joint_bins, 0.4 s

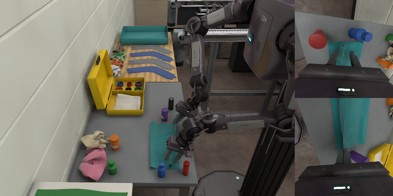R joints 58 33 -130 95 -1 -55 33, 393 -138 33, 54 0 -84, 84 0 54, 2. L joints -14 -8 -12 90 23 -53 76, 433 130 40, 37 0 -93, 93 0 37, 38. Torso joints 928. Base. Camera 506 848 905, 3 -81 -59, -100 -3 -2

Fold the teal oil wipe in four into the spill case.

128 128 128 128 128 128 128 1 133 128 127 127 133 114 125 88 128 128 128 128
